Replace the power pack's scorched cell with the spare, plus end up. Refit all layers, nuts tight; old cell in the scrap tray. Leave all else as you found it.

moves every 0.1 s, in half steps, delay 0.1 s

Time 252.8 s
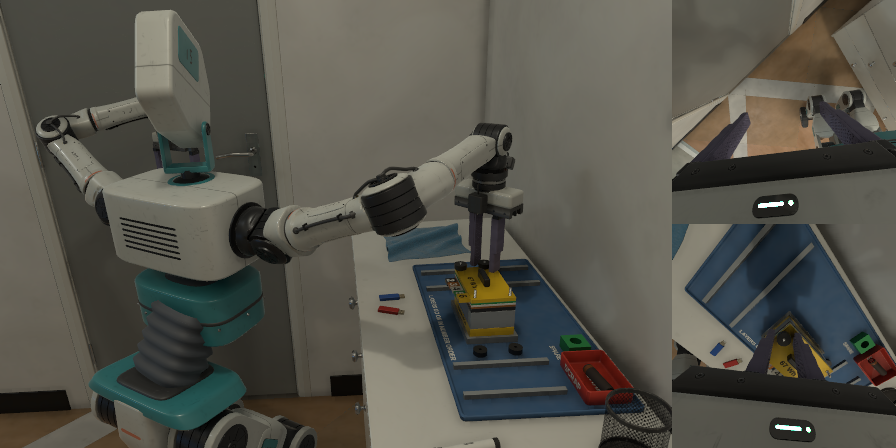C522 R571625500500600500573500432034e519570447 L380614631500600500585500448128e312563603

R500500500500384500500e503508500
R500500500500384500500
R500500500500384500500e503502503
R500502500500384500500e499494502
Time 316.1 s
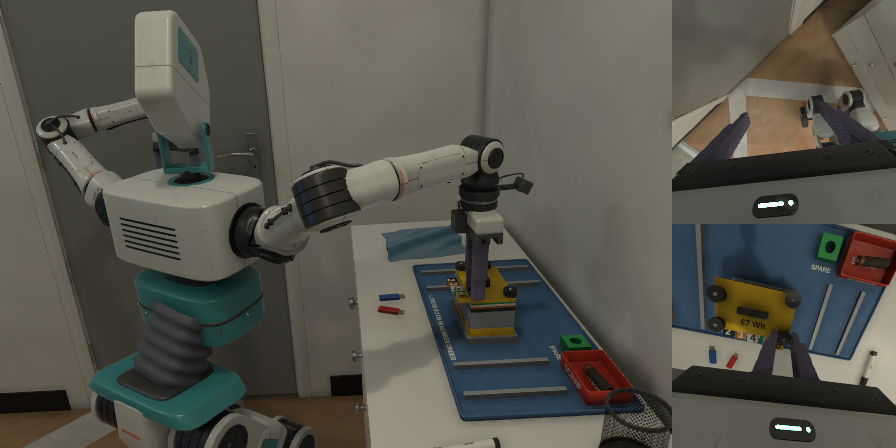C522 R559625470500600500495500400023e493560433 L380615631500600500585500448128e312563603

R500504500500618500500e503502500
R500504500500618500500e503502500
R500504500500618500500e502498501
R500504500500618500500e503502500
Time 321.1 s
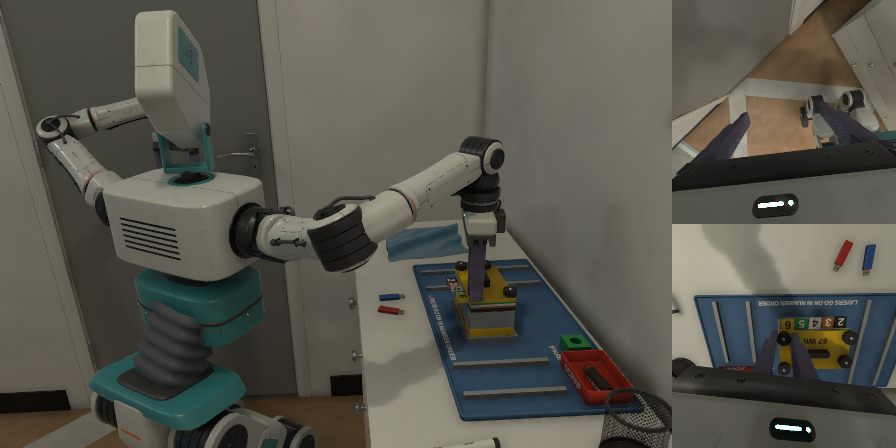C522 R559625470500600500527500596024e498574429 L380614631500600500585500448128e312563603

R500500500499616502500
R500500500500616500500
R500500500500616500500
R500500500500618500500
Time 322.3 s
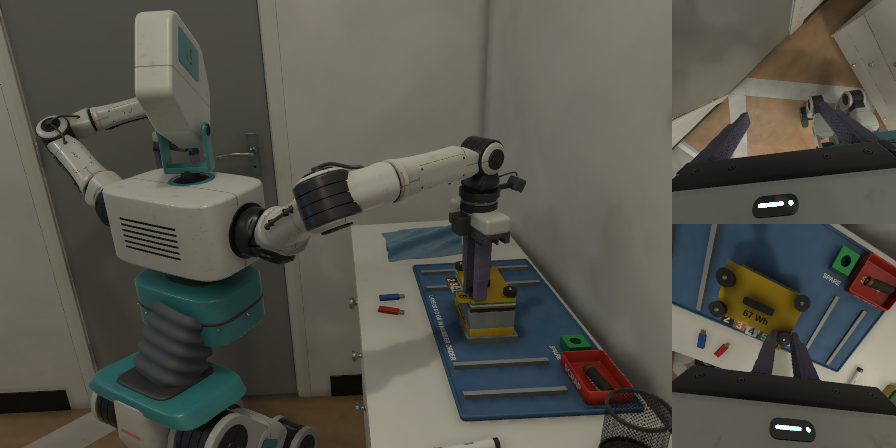C522 R559625470500600500518500402024e494561433 L380614631500600500585500448128e312563603

R500500500500616500500e499496502
R501500498500616500500e500498503
R501500498498618499500e501504498
R501500498498618499500e502498501
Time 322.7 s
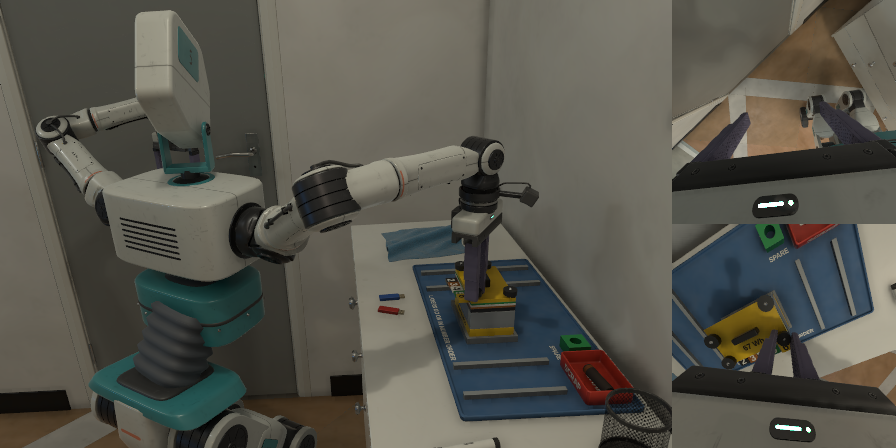C522 R559625470500600500434500425024e493560433 L380615631500600500585500448128e312563603

R500500500500616500500e502498501
R500500500500616500500e503504500
R501500498500616500500e500498503
R500500500500614500510
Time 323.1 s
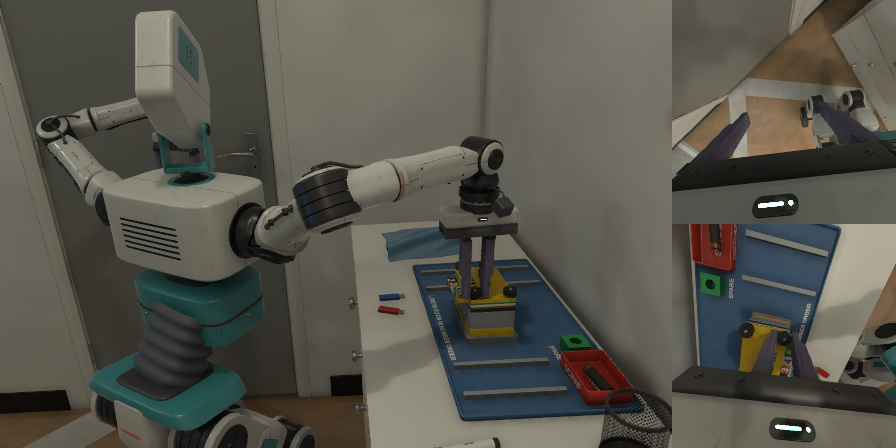C522 R559625470500600500400500504024e493561433 L380615631500600500585500448128e312563603

R500500500500594500500e493472515
R500500500500566500500
R500500500500536500500
hold
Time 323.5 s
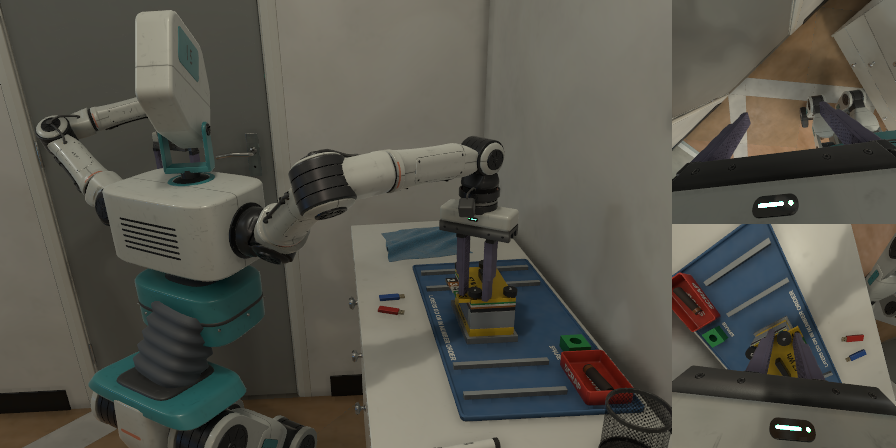C522 R559625470500600500422500562034e492556436 L380614631500600500585500448128e312563603

hold
hold
hold
R500500500500450500500
R500500500500400500500
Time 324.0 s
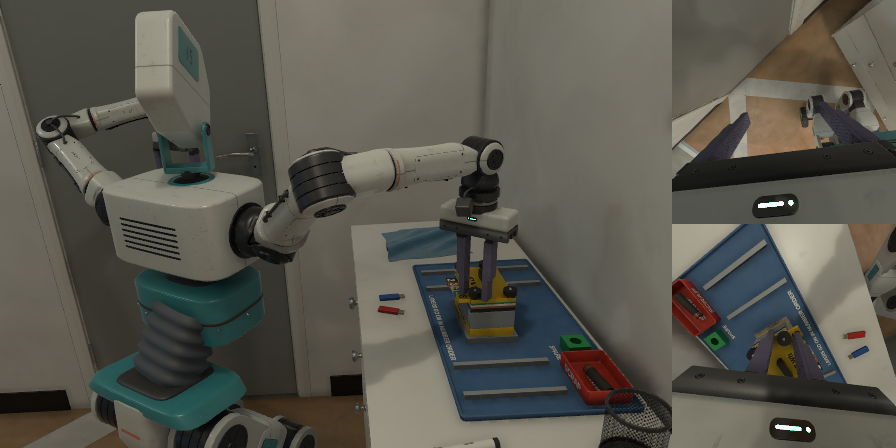C522 R559625470500600500419500559034e492555436 L380614631500600500585500448128e312563603

R501500498500386500500e513544477
R500500500500384500500
R500500500500382500500
R500500500500384500500
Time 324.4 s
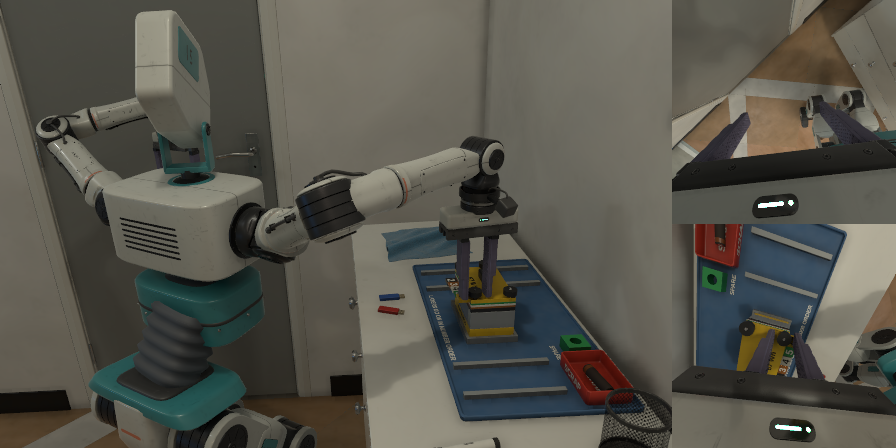C522 R559625470500600500403500476034e494564432 L380614631500600500585500448128e312563603

R500500500500384500500e515538489
R500500500498384499500
R500502500498384499500
R500502500500384500500e506510499
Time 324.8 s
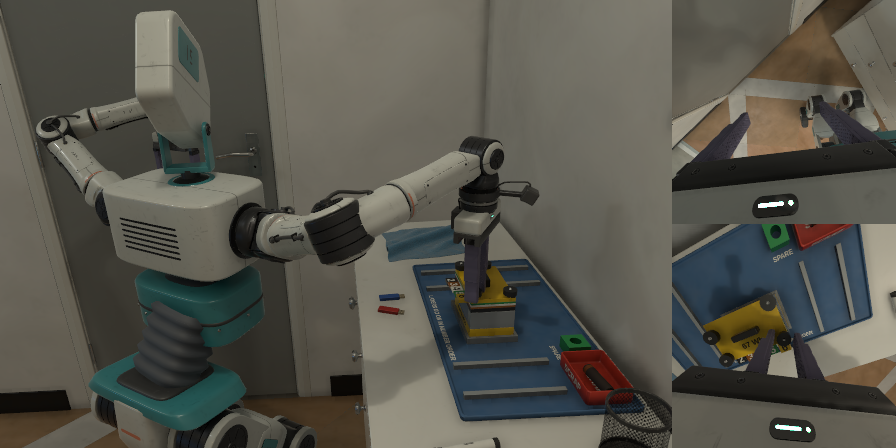C522 R559625470500600500458500409034e497572429 L380614631500600500585500448128e312563603

R500500500500384500500
R500498500500382500500e499494502
R500500500500382500500
R500500500500384500500e502498501
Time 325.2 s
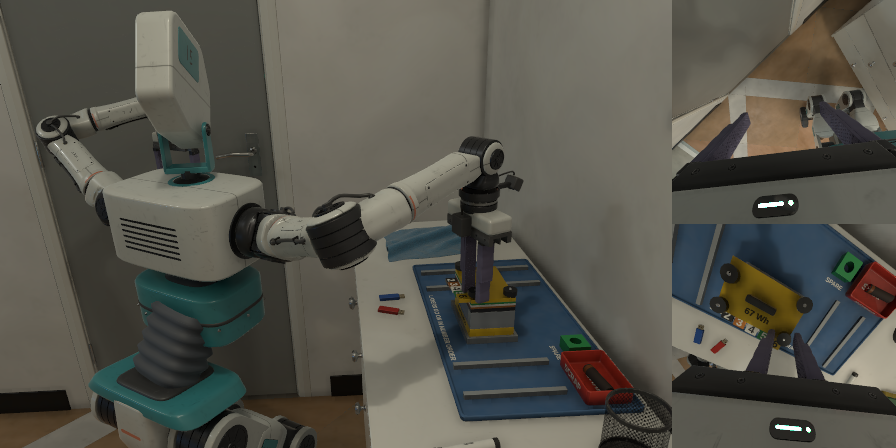C522 R559625470500600500546500411034e498573429 L380614631500600500585500448128e312563603

R500500500500384500500e502500501
R500500500500384500500e503504500
R500500500500384500500e502500501
R500500500500384500500e500498500
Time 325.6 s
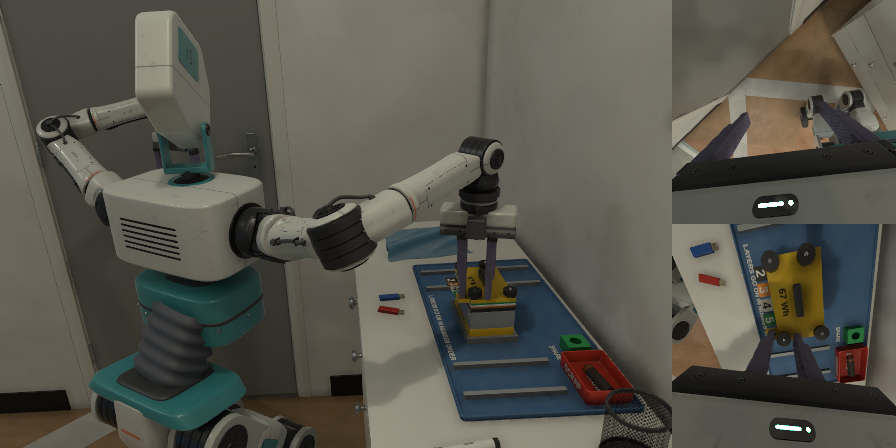C522 R559625470500600500598500480034e498574429 L380614631500600500585500448128e312563603

R500500500500382500500e502498501
R500500500500382500500
R500500500500384500500e499496502
R500500500500384500500
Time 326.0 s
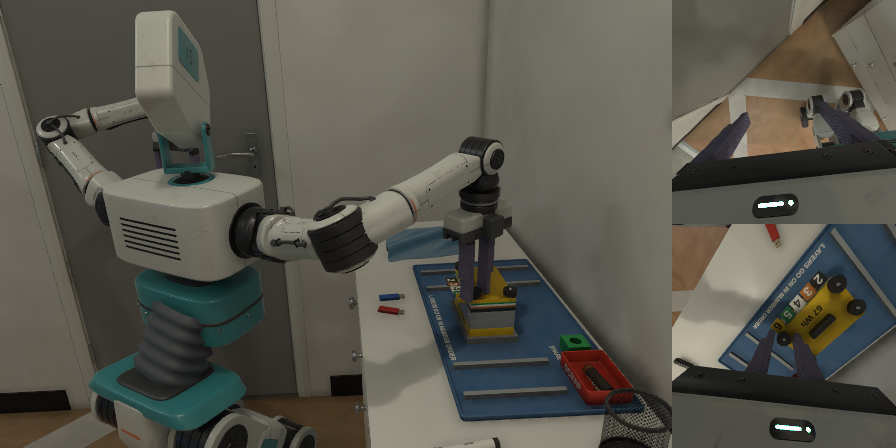C522 R559625470500600501577500564034e498575429 L380614631500600500585500448128e312563603

R500500500500384500500e499494502
R500502500500388500500
R500500500498410499500
R500500500500436500484
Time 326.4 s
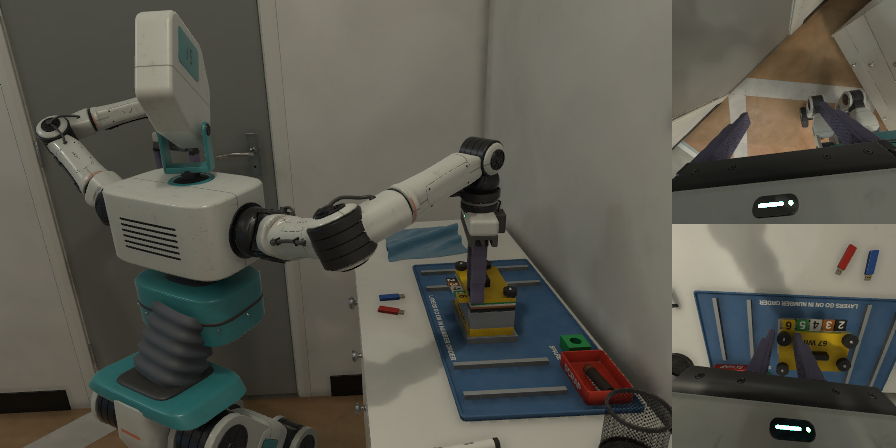C522 R559625470500600500502500600034e498574429 L380614631500600500585500448128e312563603

R500500500500466500500
hold
hold
hold
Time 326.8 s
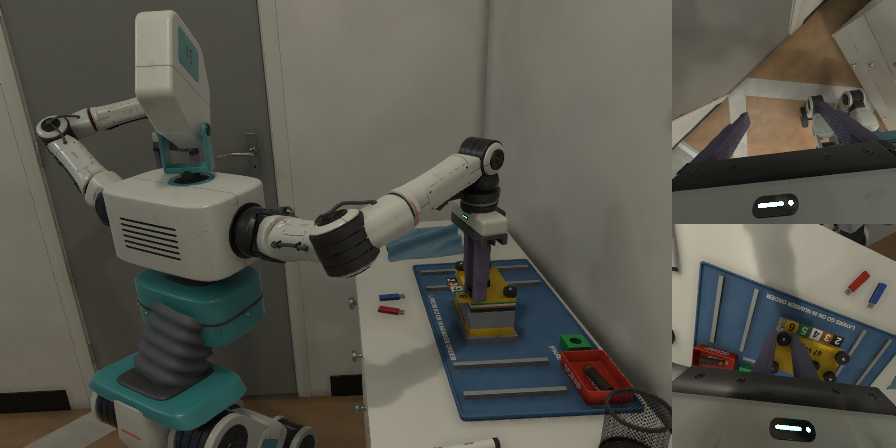C522 R559625470500600500480500598024e499576428 L380614631500600500585500448128e312563603

hold
R500500500499508502493
R500500500499550502504
R500500500500594500500
R500500500498612499500
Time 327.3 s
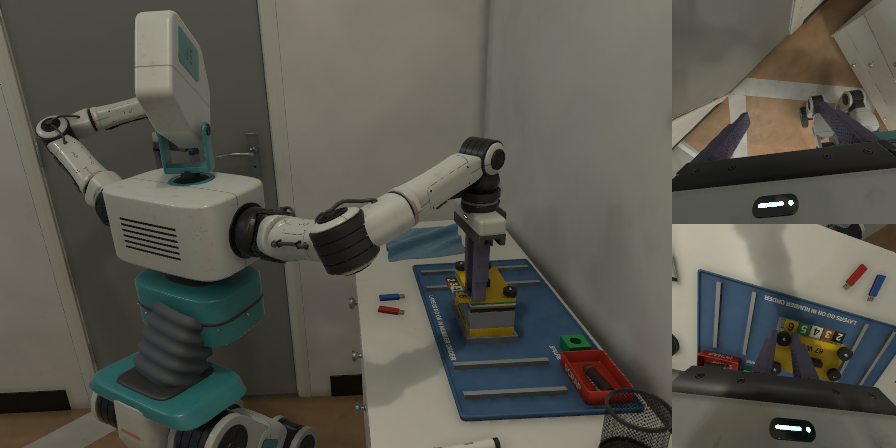C522 R559625470500600500497500600024e499575429 L380614631500600500585500448128e312563603

R500500500500616500500
R500500500500616500500
R500500500500616500500
R500500500500618500500
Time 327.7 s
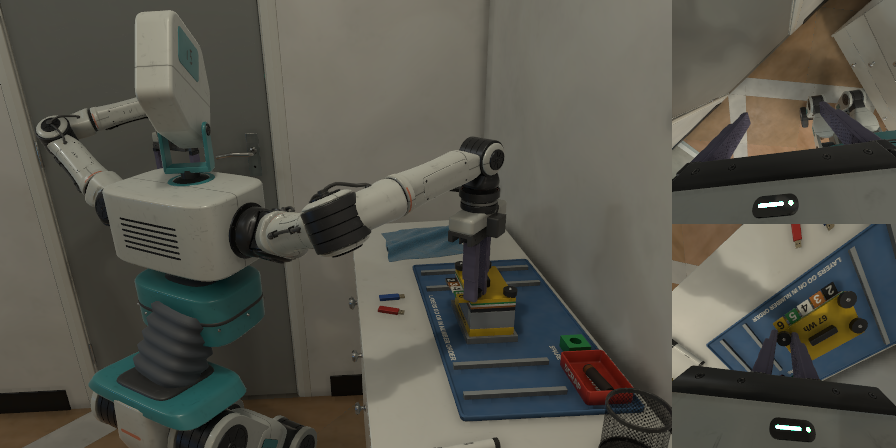C522 R559625470500600500575500566024e496568430 L380614631500600500585500448128e312563603

R500500500500618500500
R500500500500616500500e495480509
R500500500500616500500e499492504
R500500500500616500500e499498502
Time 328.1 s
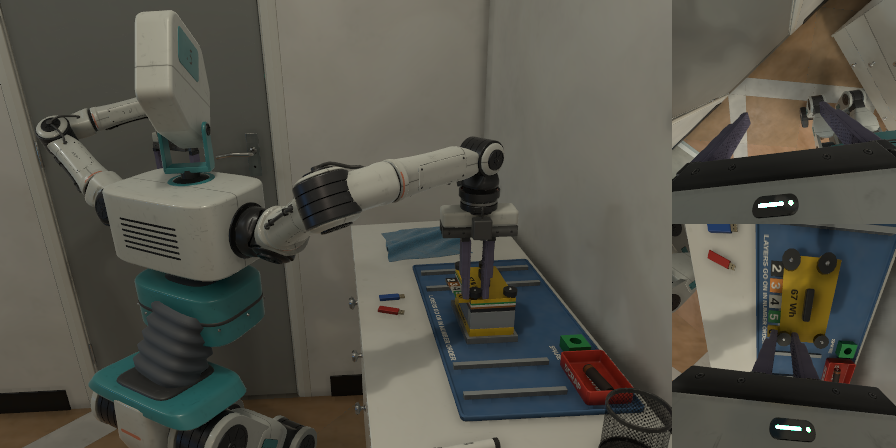C522 R559625470500600500598500482024e493561433 L380614631500600500585500448128e312563603

R500500500500616500500e503506497
R502500501500618500500e500500500
R502500501500618500500e499498502
R500500500500616500500e500500500
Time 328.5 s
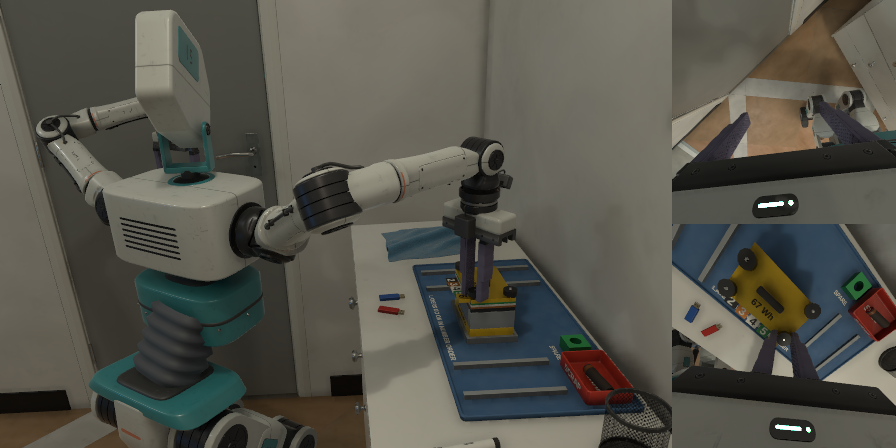C522 R559625470500600500548500412024e493561433 L380614631500600500585500448128e312563603

R500500500500616500500e500498500
R500500500500616500500e501504498
R500500500500618500500e500500500
R500500500500618500500e500498503
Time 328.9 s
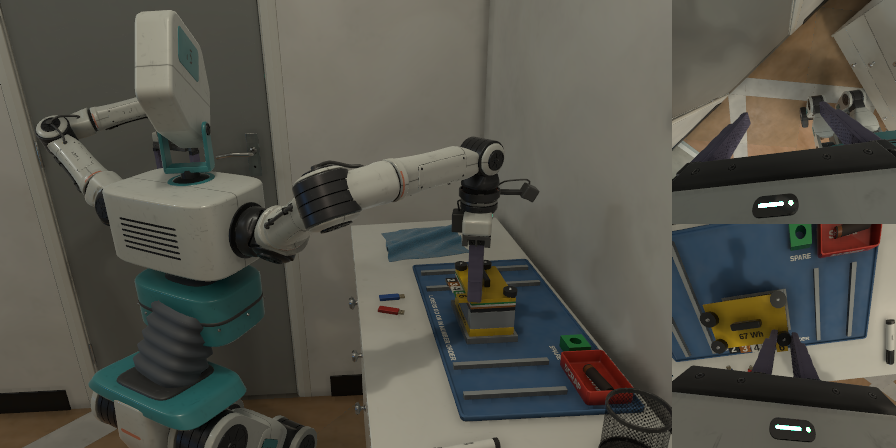C522 R559625470500600500461500408024e493561433 L380614631500600500585500448128e312563603

R501500498500616500500e503504500
R501500498500616500500e502498501
R500500500500618500500e502498501
R500500500499618502500
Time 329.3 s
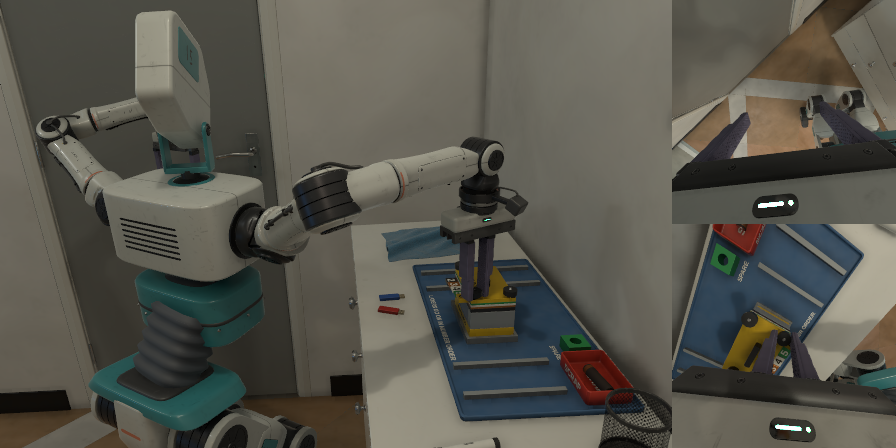C522 R559625470500600500404500473024e493561433 L380614631500600500585500448128e312563603

R500500500499612502510e493470518
R500500500500592500500
R500500500500568500500
R500500500500536500500
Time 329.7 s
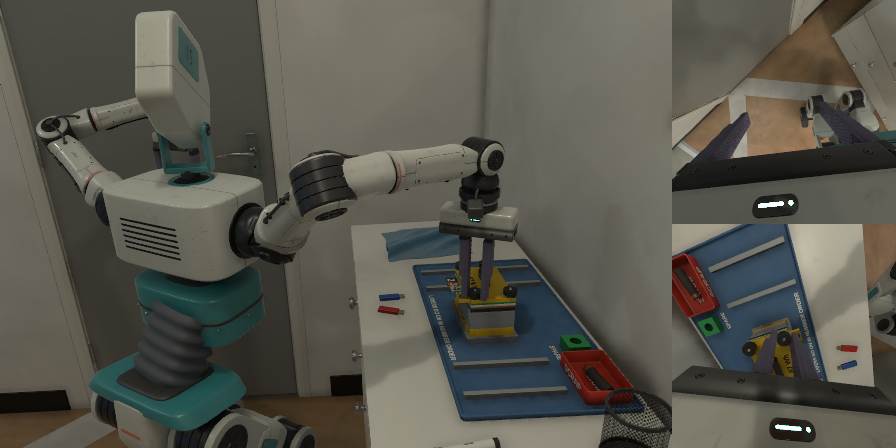C522 R559625470500600500415500552024e492556436 L380614631500600500585500448128e312563603

hold
hold
R498500499499500502500
hold
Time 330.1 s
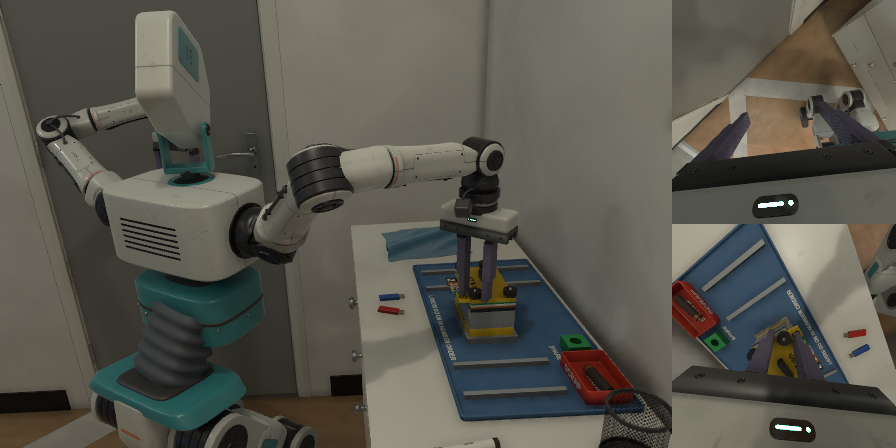C522 R559625470500600500424500565034e491554437 L380614631500600500585500448128e312563603

hold
R500500500500450500500
R500500500500400500500e510540475
R502500501500384500500
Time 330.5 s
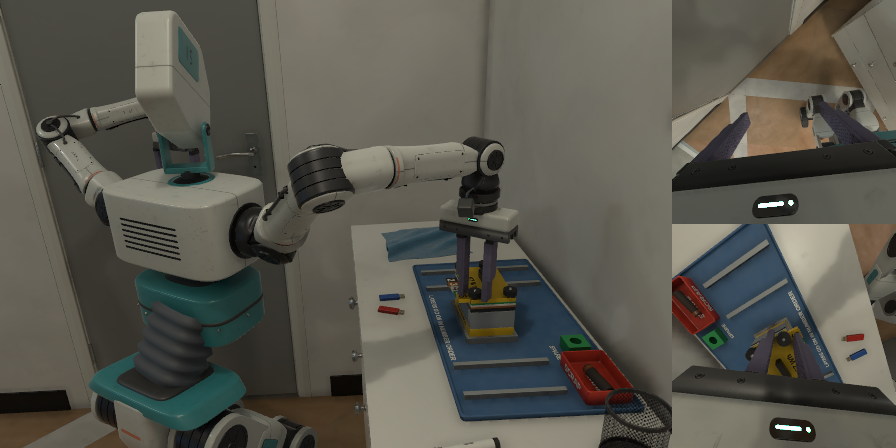C522 R559625470500600500415500553034e492555436 L380614631500600500585500448128e312563603

R502500501500384500500
R500500500500384500500
R500500500500384500500e512542482
R501500498500384500500
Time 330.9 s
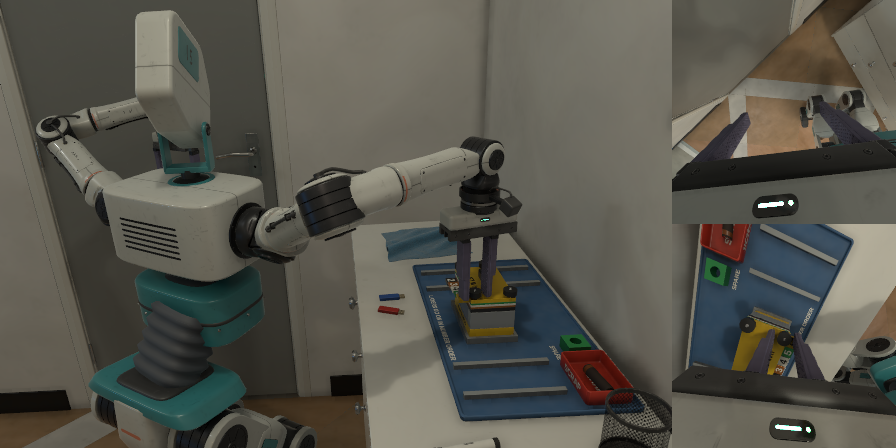C522 R559625470500600500406500467034e495564432 L380614631500600500585500448128e312563603

R501500498500384500500
R500500500500384500500
R499500502500382500500
R500500500500382500500e504510498
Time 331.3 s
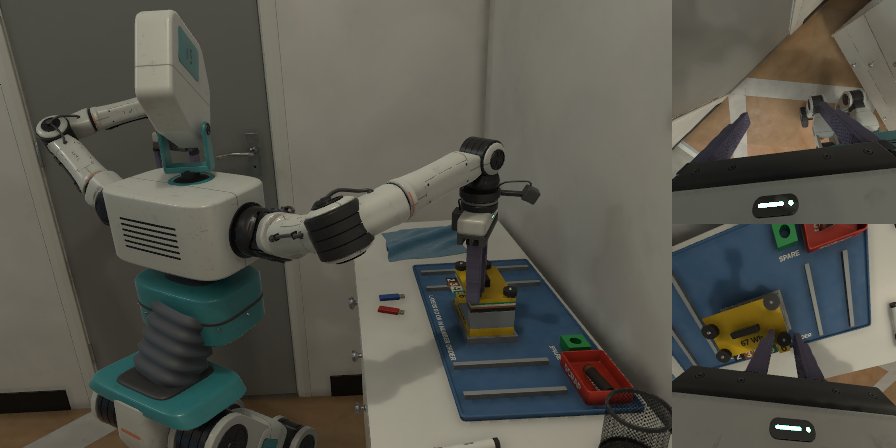C522 R559625470500600500467500406034e497572429 L380614631500600500585500448128e312563603

R500500500500384500500
R500500500500384500500e499498502
R500502500500384500500
R498500499500384500500e500500500
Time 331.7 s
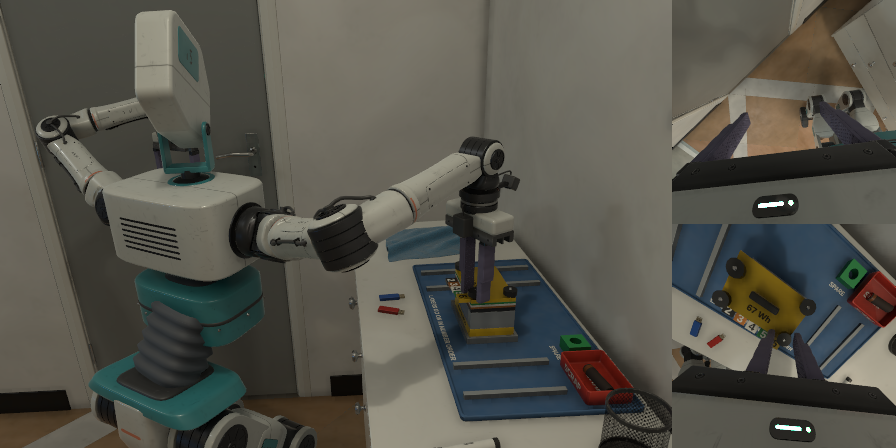C522 R559625470500600500554500416034e498574429 L380614631500600500585500448128e312563603

R500500500500382500500e500498500
R500500500500384500500e499492502
R500500500500384500500
R500500500500384500500e500502500
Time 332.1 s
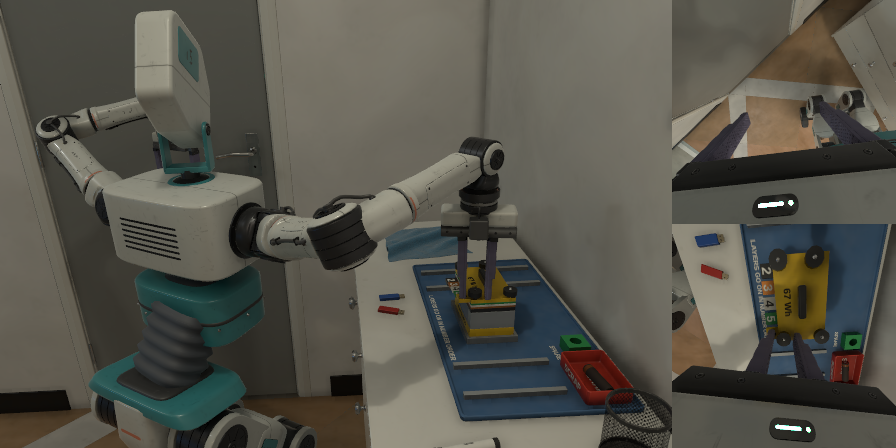C522 R559625470500600500599500489034e498573429 L380614631500600500585500448128e312563603

R500500500500382500500e499496502
R500498500500382500500e499496502
R500500500500384500500e500498500
R500500500500384500500
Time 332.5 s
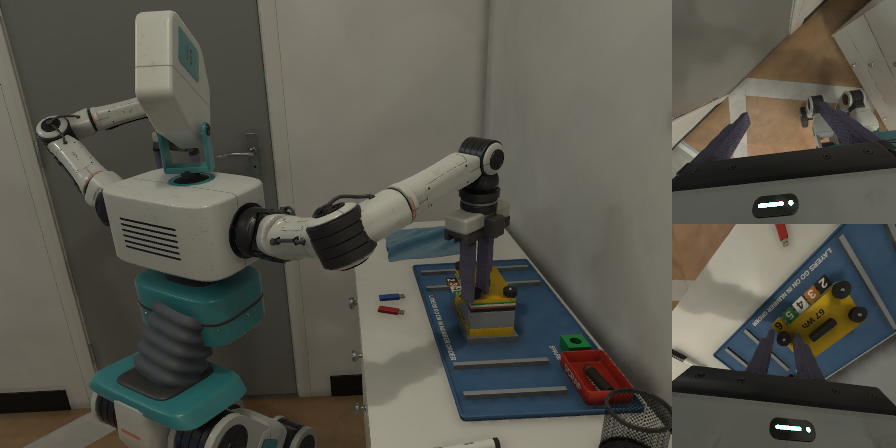C522 R559625470500600500570500571034e498574429 L380614631500600500585500448128e312563603

R500500500500388500500e500500500
R500500500500410500500
R500500500498436499484
R500500500500466500500
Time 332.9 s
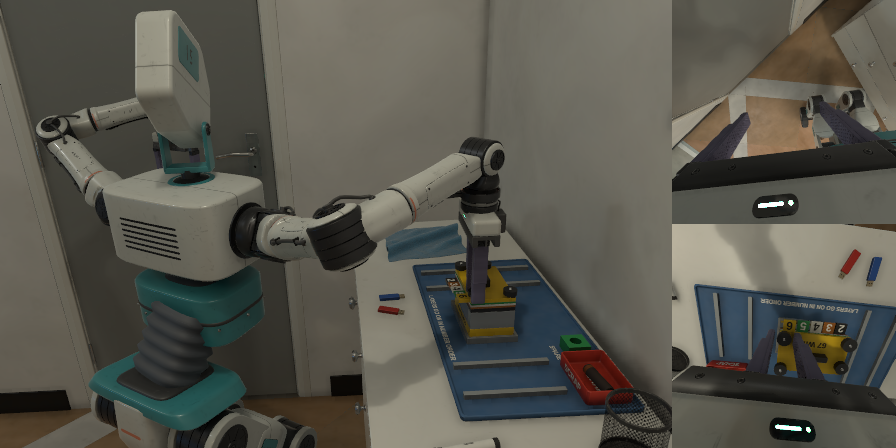C522 R559625470500600500497500600034e498574429 L380615631500600500585500448128e312563603

R500500500
hold
R500500500500508500500
R500500500500550500494
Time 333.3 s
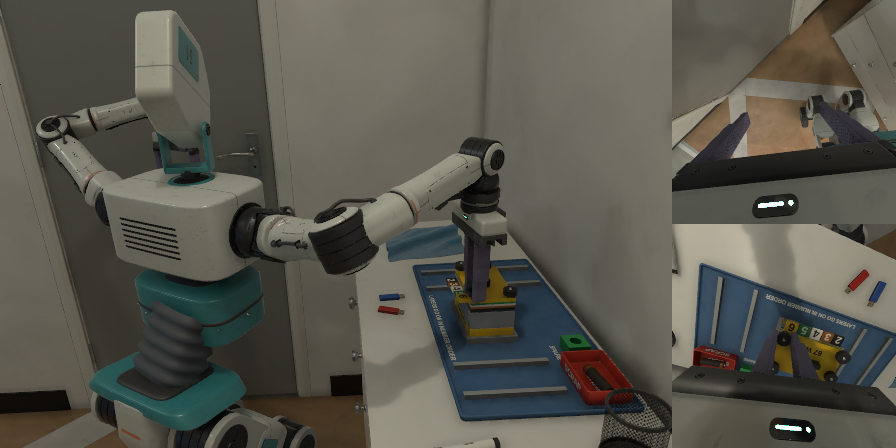C522 R559625470500600500482500598023e499575428 L380614631500600500585500448128e312563603

R500500500500594500500
R500500500500614500500
R500500500499616502500
R500500500499616502500
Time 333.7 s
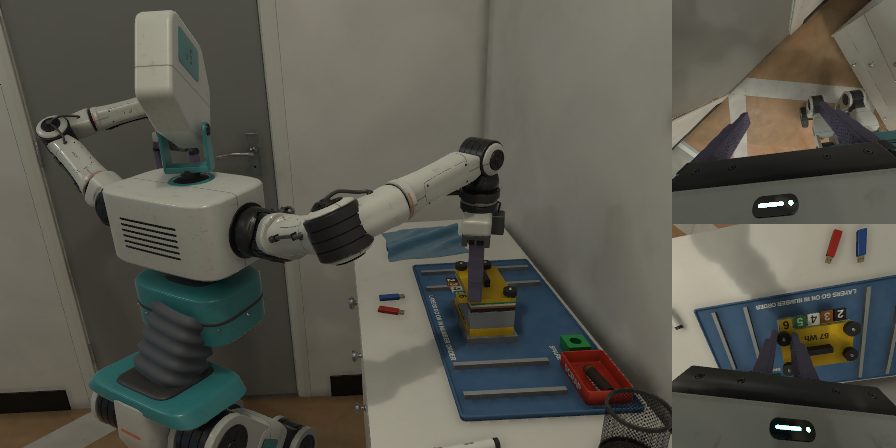C522 R559625470500600500541500591023e497571429 L380614631500600500585500448128e312563603

R500500500500618500500
R500500500500618500500
R500500500500616500500e494476511
R500500500500616500500e496486507
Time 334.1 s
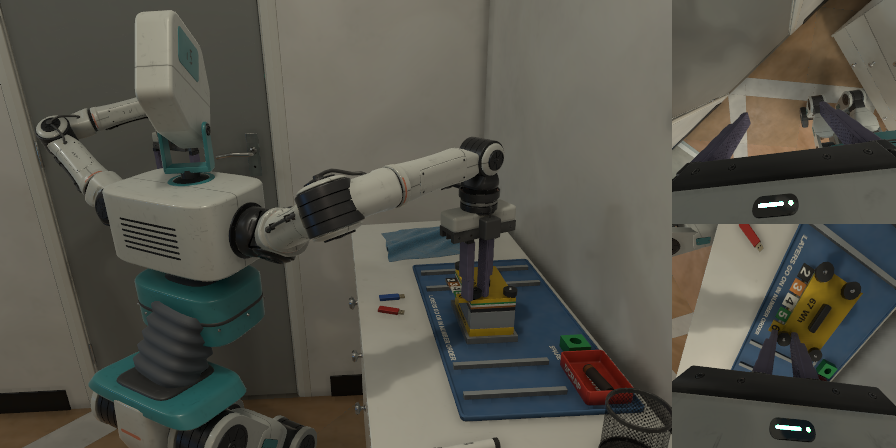C522 R559625470500600500597500525023e494563432 L380614631500600500585500448128e312563603

R500500500500616500500e500496503
R500500500500616500500e502500501
R500500500500616500500e500496503
R500500500500618500500e501504498
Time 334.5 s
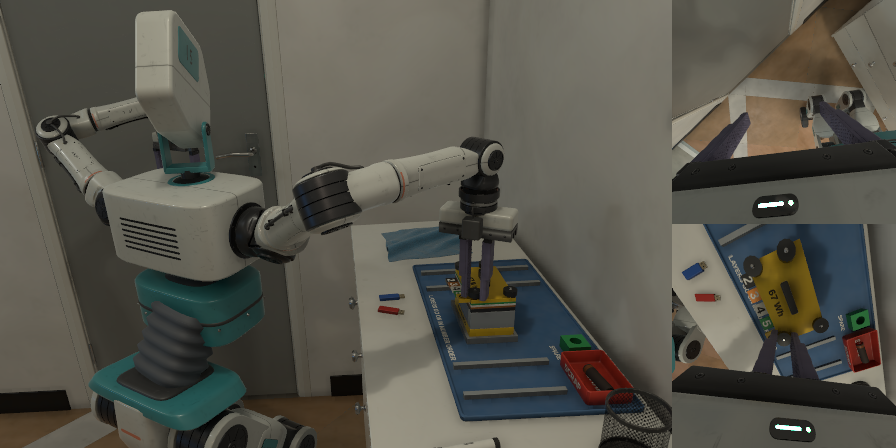C522 R559625470500600500580500440023e493561433 L380614631500600500585500448128e312563603

R500500500500618500500e501502498
R500500500500616500500e502498501
R500500500500616500500e500500500
R500500500500618500500e499498502
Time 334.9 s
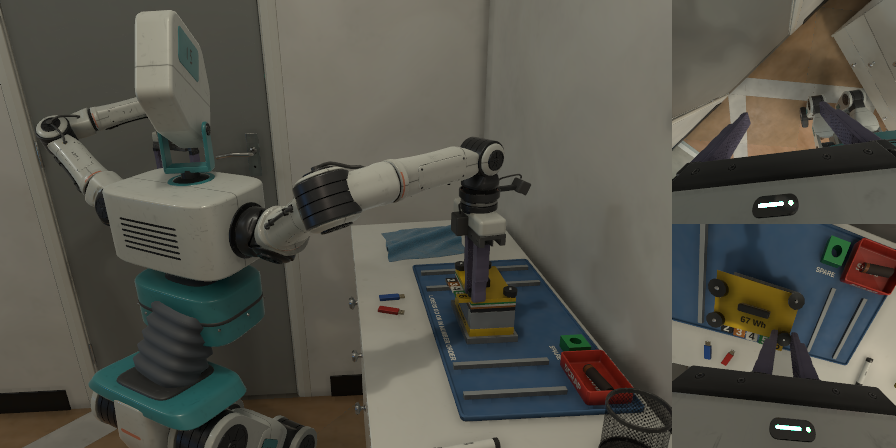C522 R559625470500600500503500400023e493561433 L380614631500600500585500448128e312562603

R500500500500618500500e500502500
R500500500500616500500e503502500
R500500500500616500500e500496503
R500500500500616500500e502498501
